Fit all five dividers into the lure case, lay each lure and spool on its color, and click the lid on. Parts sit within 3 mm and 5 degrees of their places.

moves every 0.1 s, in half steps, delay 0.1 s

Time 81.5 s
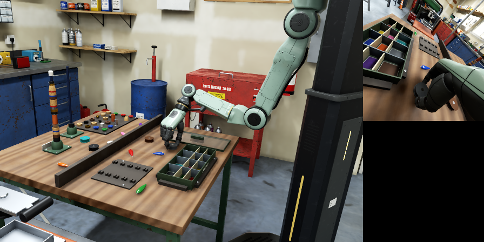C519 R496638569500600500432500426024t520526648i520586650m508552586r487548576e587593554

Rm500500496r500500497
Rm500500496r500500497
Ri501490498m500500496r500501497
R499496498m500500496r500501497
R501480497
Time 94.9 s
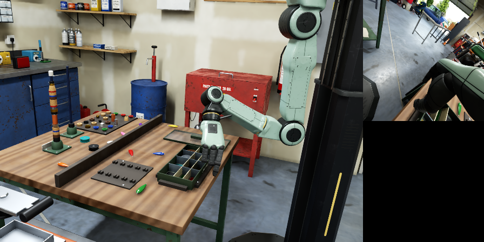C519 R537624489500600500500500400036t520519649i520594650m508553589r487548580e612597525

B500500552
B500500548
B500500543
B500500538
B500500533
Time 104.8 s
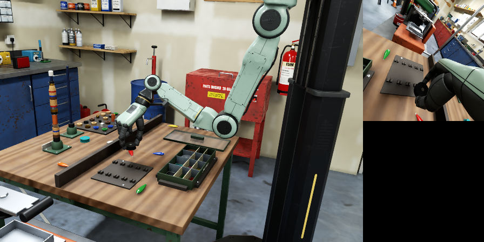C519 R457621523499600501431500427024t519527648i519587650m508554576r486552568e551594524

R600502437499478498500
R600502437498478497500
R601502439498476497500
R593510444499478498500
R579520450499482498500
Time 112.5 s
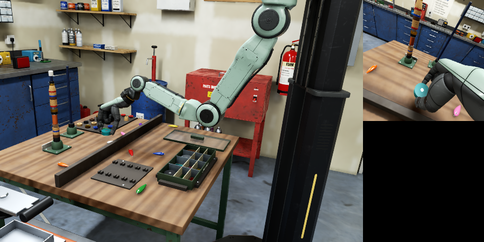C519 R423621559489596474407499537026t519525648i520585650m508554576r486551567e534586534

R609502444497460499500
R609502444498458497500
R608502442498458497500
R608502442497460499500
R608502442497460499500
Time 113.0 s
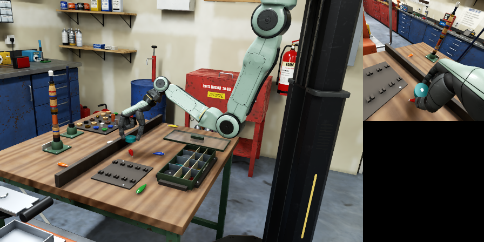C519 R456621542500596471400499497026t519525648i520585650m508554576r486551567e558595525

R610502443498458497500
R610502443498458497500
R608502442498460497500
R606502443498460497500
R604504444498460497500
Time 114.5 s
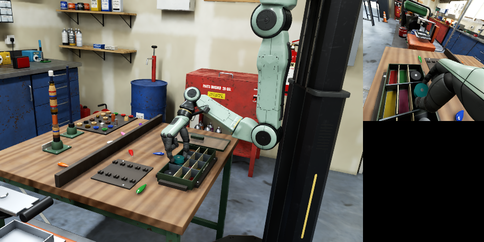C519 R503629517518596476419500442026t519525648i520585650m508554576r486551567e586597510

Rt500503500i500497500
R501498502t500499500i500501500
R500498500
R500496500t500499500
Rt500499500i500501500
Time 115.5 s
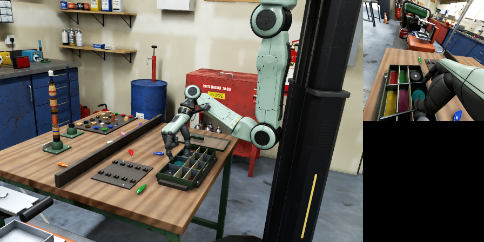C519 R503626518517595476419500441036t519518649i520593650m508553581r487549572e585597510

Rm500500506r500500505
Rm500499505
Rr500500502
Rt500497501i499505501m500500502
Rt500487502i499515501
Rt500476500i500522500
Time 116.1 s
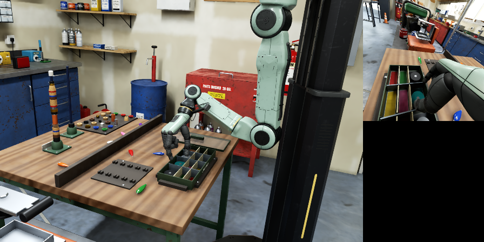C519 R503626518517595476419500441036t519518649i519594651m508552589r487548579e585597510

Rt501475498i501525497
Rt500481497i501517497
Rt500490498
hold
hold
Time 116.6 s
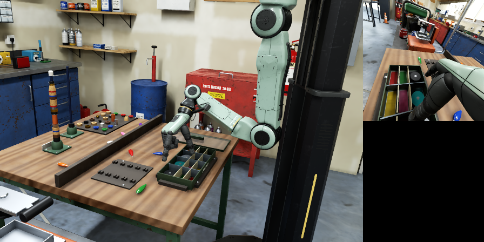C519 R503626518517595476419500441083t519487647i520625648m508553590r487548579e585597510

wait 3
R485486509504506502500t500507501i500493501
R465476523505516504500t500510501i500490501
R439482542508530505500t500512501i500489501
R418492554513540506500t500511500i500490500
R404496562516546507500t500511500i500490500
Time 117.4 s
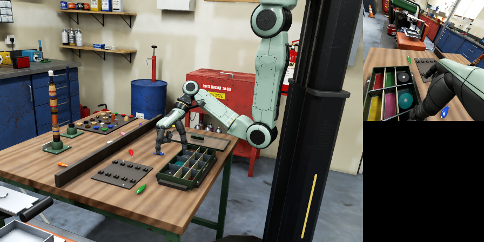C519 R493623525511597478410500456065t520499649i520613650m508553590r487548579e581597512

R398496566516548507500t500510500i500489499
R396496567518550506500t500509496i500489493
R394494568518550503500t501511489i501489488
R393494567518550503500t502510484i502491484
R393496567520550502500t501506488i502492488
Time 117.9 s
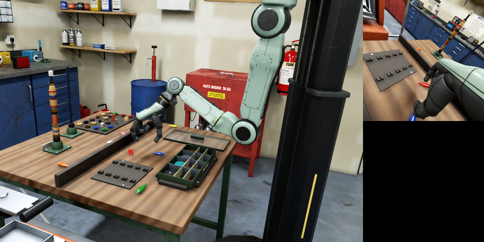C519 R465622544501599490400501499038t520517641i521594640m508553590r487548579e568597519

R393496567519550500500t501506490i501491493
R390496566518550499500t501507495i501491498
R392496565519550496500t501510497i501494500
R396496563519548496500t500500501i500499500
R409504555516542495500t499495500i500499500
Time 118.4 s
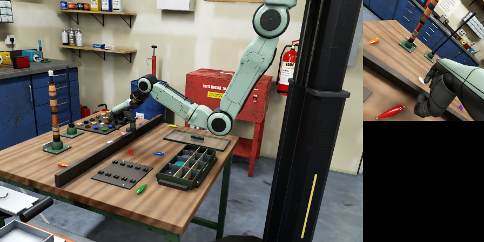C519 R436621563504600505411501545020t522528629i523582631m508553590r487548579e544592526

R421512547513536494500t500498500
R442524535510526497500t500504499
R469538519506514499500t500507500i500499500
R491538505t500501499i500497499m500500499
Rt500500499i500499500m499500500
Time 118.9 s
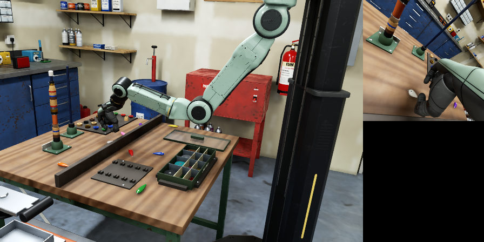C519 R421627573510599511424501565018t522529629i523581631m508553590r487548579e523582529

R502504499501500502500t500503500
Rt500502500i500499500
Rt501500500i500501500
R500510500t501500500m501500500
R501526502t500502500
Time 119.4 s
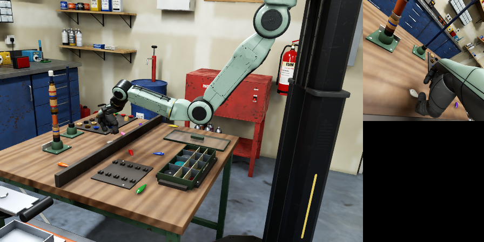C519 R421629573509599511424500565017t522530629i523580630m507553589r487548579e524582529

R503542501t500502500
R501552502500502500500
R500552500t500503500i500497500
R500542500t500501500i500498500
R502526499t500503499i501497499m500500498r500500498
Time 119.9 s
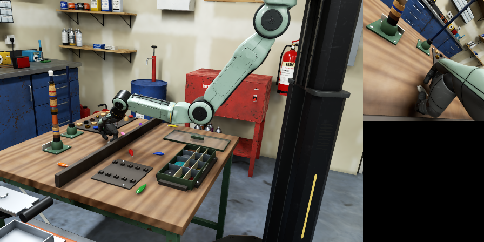C519 R421641573510599511425500566014t523533629i523579630m508553589r487548579e524583529

Rt500501500i500499500m499500500r500500501
Ri500498500r500500501
Rt500502499i500497499m500500498r500500498
Rt500505498i501494498m500500496
Rt500505498i501494498r500500496
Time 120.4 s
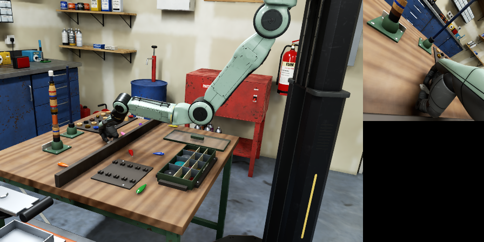C519 R421643573510599511425500566009t523536628i524576629m508553587r487549578e525583528

Rt500504499m500500496r500500497
Rt500503500i500497500m500500496r500500497
Ri500497500r500500497
Rt500504499i500496499m500500496r500501497
Rt501505499i501495499r500501497
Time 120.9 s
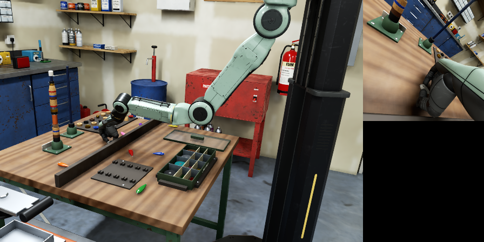C519 R421643573510599511425500566004t523539628i524572629m508553581r487549573e525583528

Rm500500497r500501497
Rm500501497r500501497
R500502500t500506498i501494498
R500498500m500501498r500501498
R500476500r500502499
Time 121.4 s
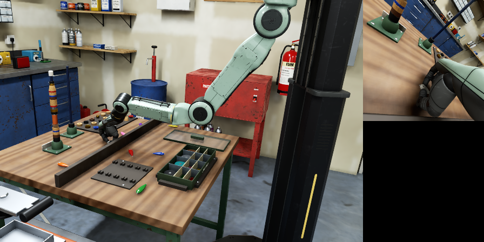C519 R421642573510599511425500566003t522540628i524571630m508554576r486551568e525583528

R503450501
R514420501499496503500
R529404499499492503500
R547412497497486502500
R560428499495480503500
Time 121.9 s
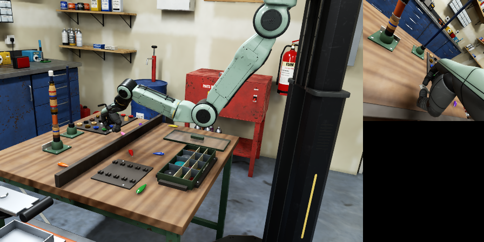C519 R425624572507599511422498563003t522540628i524571631m508554576r486552568e528585528

R575446501492476502500
R595462499490470503500
R611478498489466504500
R622492497487464506500
R625502495486466504500
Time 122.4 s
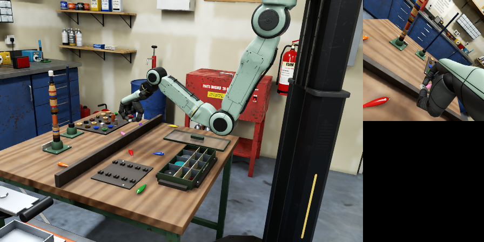C519 R450613572499600505408498540003t522540628i524571631m508554576r486552568e547593528

R627508489486470504500
R626512485485474502500
R625516479485482502500
R621520472483488503500
R621524464482494501500
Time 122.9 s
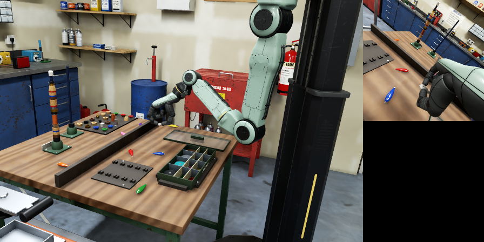C519 R483615567495600492402496518003t522540628i524571631m508554576r486552568e571597520

R618526459484502500500
R614530452484510500500
R609530448485514502500
R596528454487514501500
R583526459488514500500
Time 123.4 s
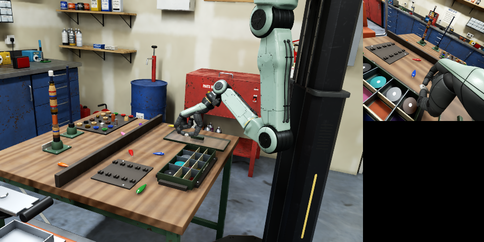C519 R514622554490597479403495524003t522540628i524571631m508554576r486552568e589595494

R573526463488514500500
R562522467491512501500
R555518471491510501500
R553516472491508501500
R540524478494508501500
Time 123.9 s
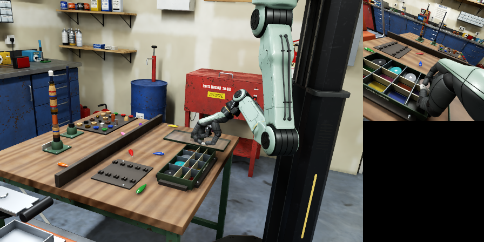C519 R531627544484595472407495536003t522540628i524571631m508554576r486552568e584587472

R522536487t501505498i501494496
R510534494
R505516497499500498500
hold
R500500500
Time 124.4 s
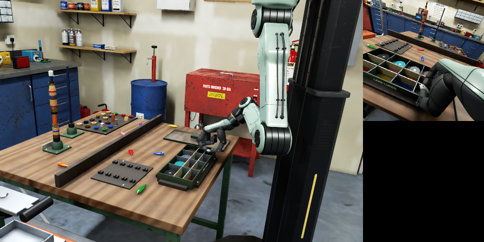C519 R536633542483594470408495538004t523540628i524571630m508554576r486552568e577585466

hold
Rt500503499i500497498
R501498502t499500500i500499500
Rt500499500i500501500
R500498500
R500496500t501499500i500501500
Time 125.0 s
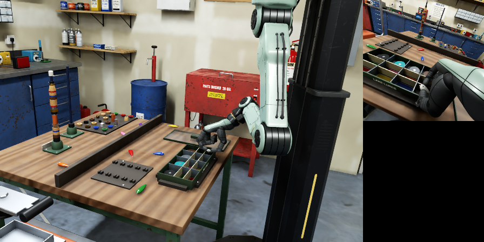C519 R536633542483594470408496538005t522539628i524572630m508554576r486552568e577585466

Rt500498500i500501500
R496490505500502500500t500497500i500503500
R490476515500506500500t500494500i499507500m500499505r500498504
R482470536502514499500t500491502i499509500m500499507r500497508
R468480564505524497500t500489502i499511500m500500507r500497508
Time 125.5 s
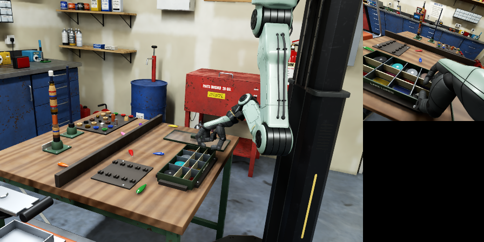C519 R534629544482594471409496541012t523534628i524578630m508553579r487551570e578585467

R456488585505530497500t500493501m500500507r500499506
R450490595505536497500t499497499i499504500m500500506r500499504
R446488600507540496500m500499505r500500503
R442488601509542495500t500500499
R439486600509542495500r500500501
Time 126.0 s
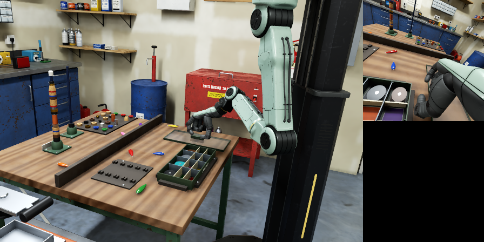C519 R522626569479596481426497568025t522526629i522587630m508552589r487548579e587591482

R437486601508542493500
R436488599506542494500
R433486599506544494500
R431486595507544491500
R427486593505544490500
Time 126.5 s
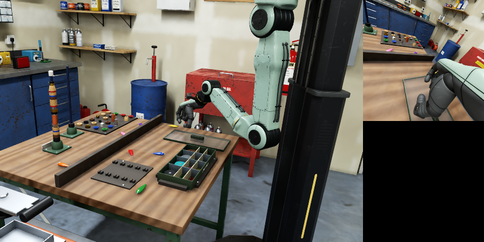C519 R504622597480598493458498591024t522526629i522587630m508552589r487548580e582597507

R424486588504544491500
R425486580502544492500
R426486570501542490500
R425486562501540490500
R425486554501540490500
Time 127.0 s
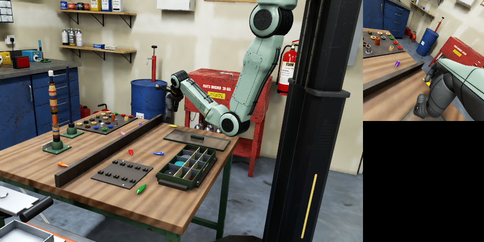C519 R484619619488599501497499600024t522526629i522587630m508552589r487548580e558595532

R427486546499538491500
R433486540499534494500
R437488535499530494500
R440488532499528494500
R448490529500526496500
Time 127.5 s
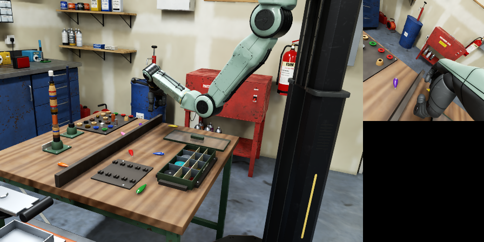C519 R466615631496600502530499595024t522526629i522587630m508552589r487548580e532582548

R453492526498522497500
R456492524498522497500
R460496522498520497500
R468510517498514497500
R479516512499510498500
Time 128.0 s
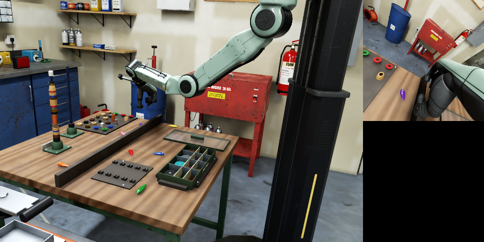C519 R454614638500600500549500587024t522526629i522587630m508552589r487548580e514564559

R491510505
hold
hold
hold
R500504500
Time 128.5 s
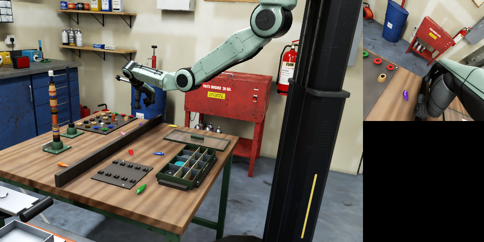C519 R452616639501600500552500585024t522526629i522587630m508552589r487548580e510558561

R500516500e500516500
R500532500e500534500
R500546500e502544499
R500550500e500544500
R500550500e500544500
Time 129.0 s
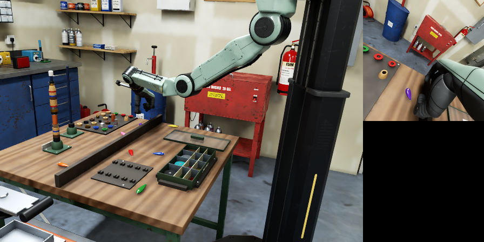C519 R452626639501600500552500585024t522526629i522587630m508552589r487548580e510567561

R500546500e500544500
R500534500e502544499
R500520500e502536499
hold
hold
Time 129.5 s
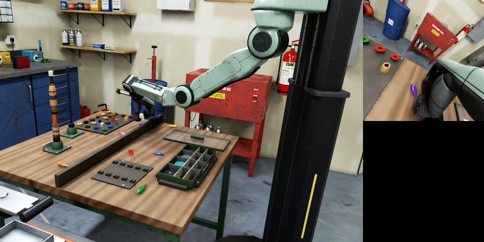C519 R452634639501600500552500585024t522526629i522587630m508552589r487548580e510576561

hold
hold
hold
R489518504
R477536509501498502500t500502500i500498500
R481542507t500501500i500499500
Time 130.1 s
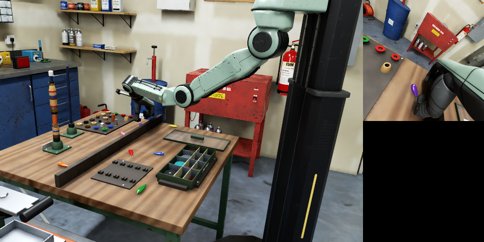C519 R451635639501600500552500585024t522526629i522587630m508552589r487548580e509574562

R494540501t500504499i500497499m500500498r500500498
R500524500t499500500i500499500m500500501r500500501
Rt500502500i500498500m500501500r500500499
Rt500500501i500500501m500500501r500500501
Rt500501500i500499500
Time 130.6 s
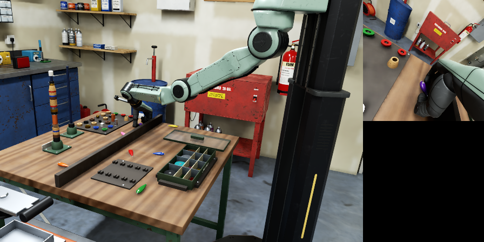C519 R449643640500600500551500586021t522528628i523584630m508552589r487548579e506570563

Rt500503499i500496499m500500498r500500498
Rt501506498i501494498m500500496r500500496
Ri501494498
Rt501505499i501496499m500500496r500500496
Rt500499502i500500502m500500504r500500504
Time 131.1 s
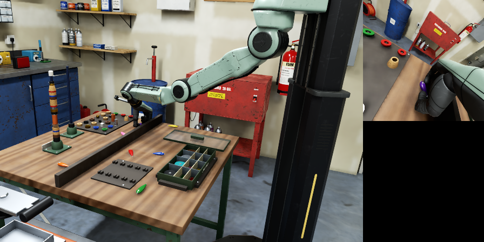C519 R449643640500600500551500586012t523534627i524578628m508552585r487548576e507570563

Rt499501502i500498502
Rt499502501i500497501
Rt499504500i500495500
Rt500504500i500495501
Rt500503500i500496500
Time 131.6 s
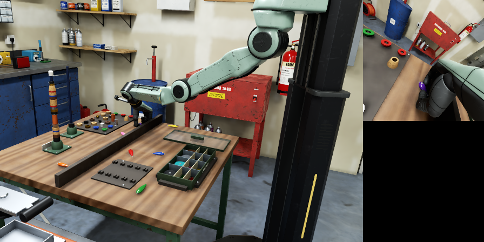C519 R449643640500600500551500586007t522537629i524574630m508552589r487548580e507571563

Rt500500499i500499499
Rt501502498i501498498m500500497r500500497
Rm500500496r500500496
Rt501503499i501497499
Rm500500496r500500497
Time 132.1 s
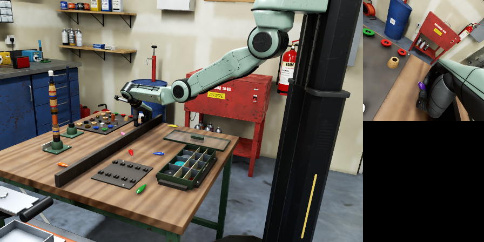C519 R449643640500600500551500586006t522538628i524573630m508552586r487548577e507571563

Rt500503499i500497499r500501497
Ri500497499m500500497
Rm500501497r500501497
R500496500t500502500i500498500
R500476500
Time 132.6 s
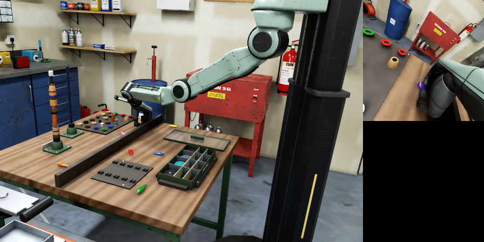C519 R449643640500600500551500586004t522539628i524571630m508553581r487550572e507571563

R503456498500498500500
R512448493501494502500t500502500i500498500
R519452489501490502500t500503499i500497499m500500499
R522456489501488502500m500500498r500501498
R522456489503488501500t501504498i501496498m500500497
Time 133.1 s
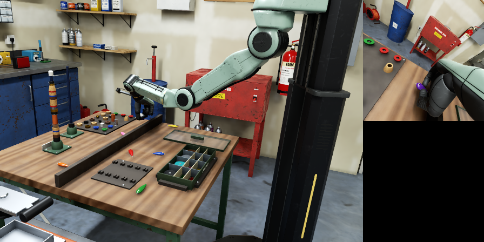C519 R451631638498600501547500589002t522540628i524570630m508553580r487550571e512578560

R527466486503484501500r500501497
R537480480501480502500t501505498i501495498m500501498
R545488478501476502500t500505498r500501498
R545488478502474503500t500506498i501494497m500500499
R545490478502474503500m500500499
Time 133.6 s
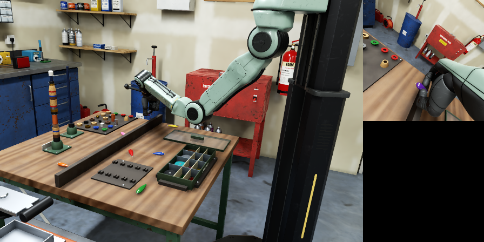C519 R460624634496600503529498596002t522541628i525569630m508554577r487551568e523591554

R551494472502470503500
R561498466500466504500
R568500461501462506500
R573502454502458508500
R578504444501454509500
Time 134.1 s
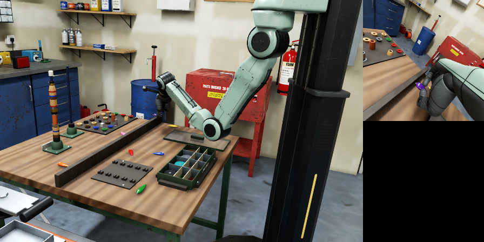C519 R478623623489599503493496600002t522541628i524569630m508554576r487552567e548608541

R582502434500450507500
R585502423498446508500
R584504414497444511500
R580506408497446511500
R574506402496448509500
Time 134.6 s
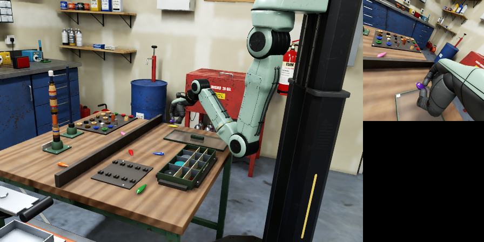C519 R498623603481598496451494587002t522541628i524569630m508554576r487552567e569615525

R567508399494450506500
R561508396492452507500
R557510393491454505500
R553510391491456505500
R551510390490456503500
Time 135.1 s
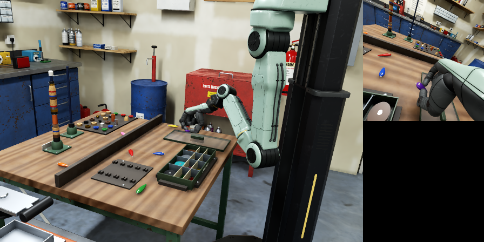C519 R515625574479596484418491557002t522541628i524569630m508554576r487552567e582614502

R550512393490456503500
R548516401490460503500
R539522418489466502500
R524536451493480500500
R510540482495492499500
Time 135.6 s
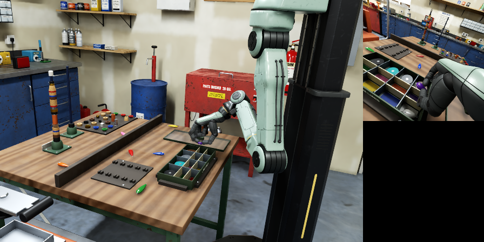C519 R527628548482595472404490525002t522541628i524569630m508554576r487552567e583610483

R502526496
hold
hold
hold
R500498500t500502499i500497499
Rt500499500i500501500
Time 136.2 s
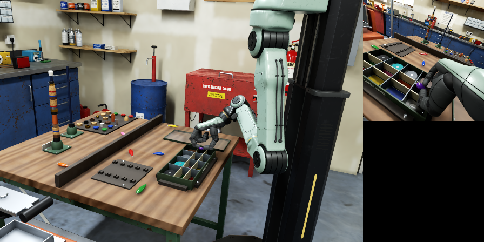C519 R528633547483594470403491524002t522541628i524569630m508554576r487552567e583609480

R500498500
R500498500t500499500i500501500
R498494501500498500500t500499500i500502500m500500501r500500501
R488480507502496499500t500495500i499506500m500499506r500498505
R476466514502494499500t500492502i499509500m500498509r500497508
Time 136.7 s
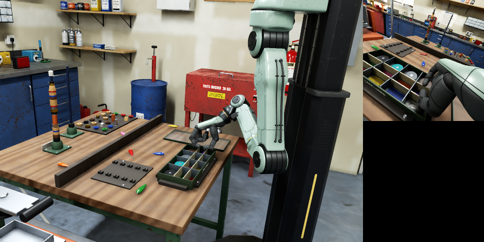C519 R528632547484594470403491524004t522540628i524571630m508554576r487552568e583609481

R454470528503490498500t500493500i499508500m500498509r500497508
R432482539506486499500m500500507r500499506
R416486546508482498500t500499499r500500504
R405486552508480498500m500501503r500500503
R398484555509478499500
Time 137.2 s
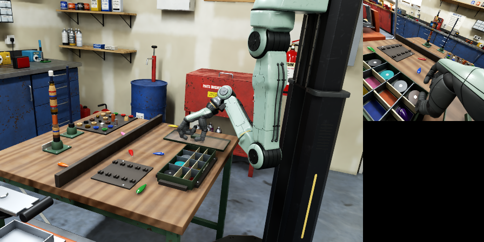C519 R514626555490596473401493512015t522532628i523580630m508552588r487548578e582614503

R399484556511478498500m500500501
R397484557512478500500
R393482560510478501500
R390482562510476501500
R390482562512476500500
